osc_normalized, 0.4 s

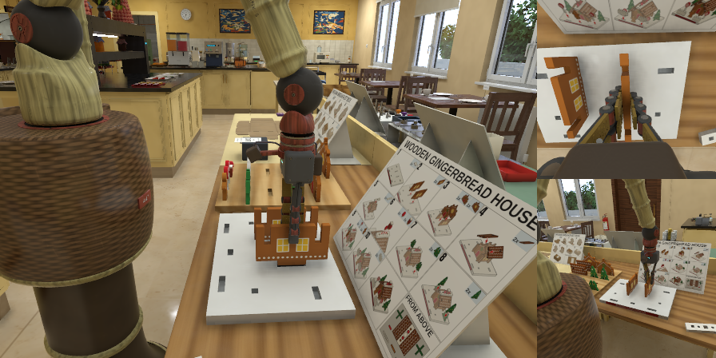R 567 -100 98, -1 0 -100, 20 -98 0, 11. Base. Camera 594 -718 445, -12 93 -35, 99 13 1

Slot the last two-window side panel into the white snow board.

[-0.001, 0.007, -0.004, 0.000, 0.000, 0.000, 1.00, 0.000, 0.000, 0.000]
